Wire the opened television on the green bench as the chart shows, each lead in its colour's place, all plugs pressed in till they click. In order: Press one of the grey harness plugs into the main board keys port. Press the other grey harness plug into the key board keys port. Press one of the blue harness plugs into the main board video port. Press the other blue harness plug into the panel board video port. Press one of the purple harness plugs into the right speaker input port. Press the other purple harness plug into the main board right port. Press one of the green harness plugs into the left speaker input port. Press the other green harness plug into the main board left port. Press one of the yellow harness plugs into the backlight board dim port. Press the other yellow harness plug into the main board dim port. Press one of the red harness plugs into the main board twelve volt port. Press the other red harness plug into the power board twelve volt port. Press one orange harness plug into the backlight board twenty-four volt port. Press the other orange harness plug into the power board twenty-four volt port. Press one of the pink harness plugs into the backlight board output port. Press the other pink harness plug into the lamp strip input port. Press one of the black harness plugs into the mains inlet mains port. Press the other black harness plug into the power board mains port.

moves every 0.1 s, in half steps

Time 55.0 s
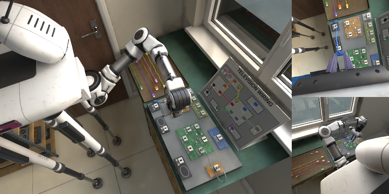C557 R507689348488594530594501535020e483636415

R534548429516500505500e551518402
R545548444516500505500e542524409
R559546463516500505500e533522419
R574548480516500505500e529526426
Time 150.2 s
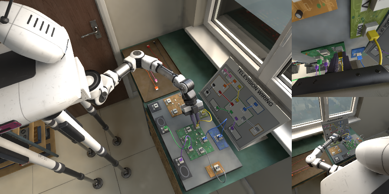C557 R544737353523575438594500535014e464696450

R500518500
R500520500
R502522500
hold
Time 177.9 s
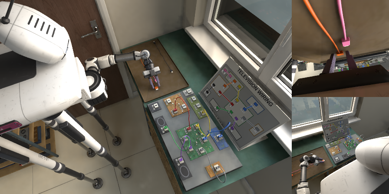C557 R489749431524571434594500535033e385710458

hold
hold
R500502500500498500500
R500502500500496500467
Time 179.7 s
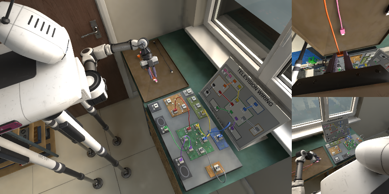C557 R486729440520583449593500536020e384693462

R482408549529500511500e503408510
R482408549529502513500
R482408549529502513500e512410503
R481410553529500511500e508412497
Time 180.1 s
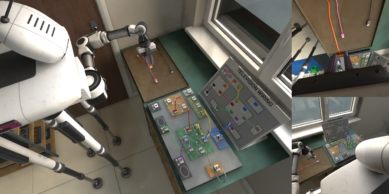C557 R482709451512594468594500535020e386673463

R479412558527500510500e501414490
R474414568523500510500e501428488
R469416578521500508500e501438486
R466420587521502508500e499444486
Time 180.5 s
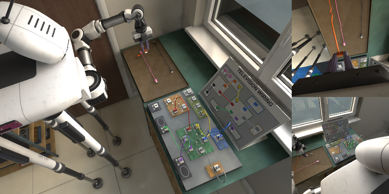C557 R475690467506599485594500535020e386657461

R466424591519502508500e503450486
R466430585517500508500e505454486
R469438576515500507500e507462489
R479454558512500505500e507474493
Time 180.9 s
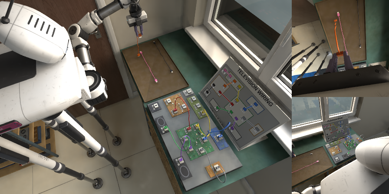C557 R469676484501600497594500534020e387648458

R486470539510500503500e505482494
R494486520
hold
hold
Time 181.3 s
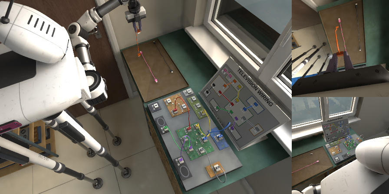C557 R467673488500600500594500534020e388645458

hold
hold
hold
hold
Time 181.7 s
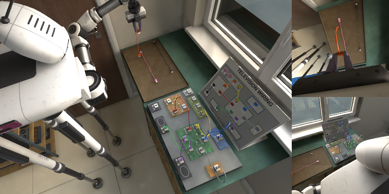C557 R467673488500600500594500534020e388645458

hold
R515500491
R534500481
R561500467
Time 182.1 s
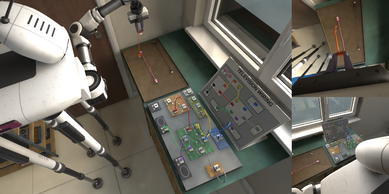C557 R472673485500600500594500534020e390645458

R584502457e562486507
R601504449e578484507
R609506443e588488506
R612514440e592496504
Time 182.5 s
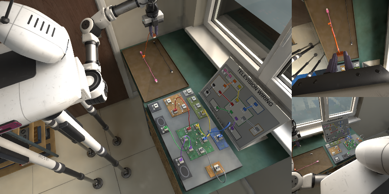C557 R495674474499600500594500534020e407642460

R608522439e592500500
R598528434504500500500e585500493
R589530430508500501500e579498489
R571530420514500503500e570492484
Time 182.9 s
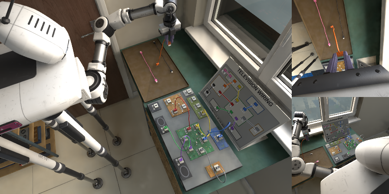C557 R515680459498600504594500535020e426642459

R558528415518500506500e566486480
R548526408522500506500e567480472
R543524405524500506500e571478466
R541524403523500508500e576480459
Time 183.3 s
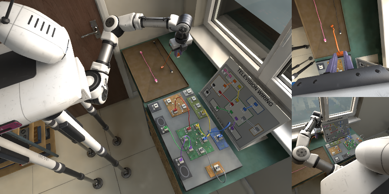C557 R525686439493598521594500535020e441638453

R539524405523500508500e583482451
R538532407523500508500e587490447
R540538413523500508500e590498442
R539548419523500508500e592512438
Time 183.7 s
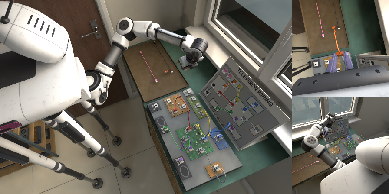C557 R534694419486592538594500535020e460636442

R539558425523500508500e590524436
R539566427523498508500e588532432
R540568429523500508500e587540425
R542564431523500508500e584546417
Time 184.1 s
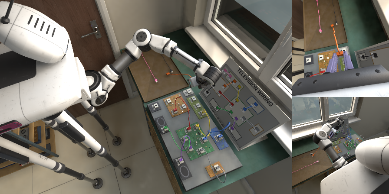C557 R543708404480582553594500535020e480643426

R542558431523500508500e576550410
R542554433521500508500e568554408
R540554437520500506500e557544403
R530554452516500503500e540532415
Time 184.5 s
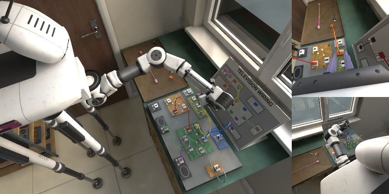C557 R552720390475572565593500536020e495653406

R521552470510502503500e525532442
R511544485504502502500e515530471
R505532494e507518489
R500516500
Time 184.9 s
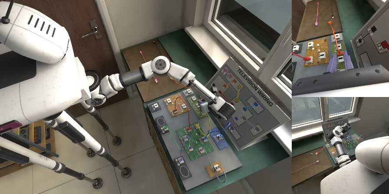C557 R554728387475569568594500535020e499659397

hold
hold
hold
R498510498
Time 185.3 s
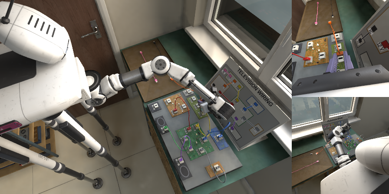C557 R554728387475569568594500535020e499659397

R494522495498500500500
R492528495496500500500
R494528497
R496522498498500500500
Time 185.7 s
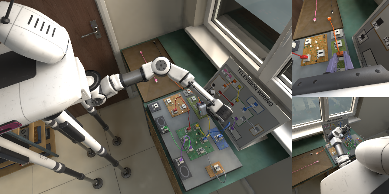C557 R552734386475571566594500535020e499662398

R498514500
R500510500
R500510500
R496510498
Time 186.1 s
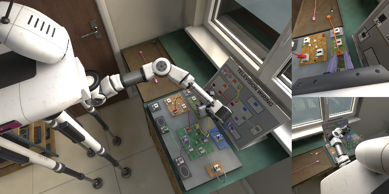C557 R552736386475571566594500535020e500664399

R494508497
R502508500
R510510503
R506512503
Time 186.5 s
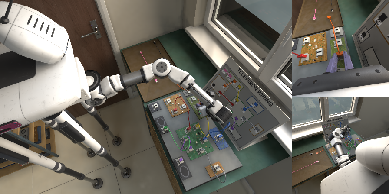C557 R552737386474570566593501536020e500665398

R502512500
R500514500
hold
hold
R500508500
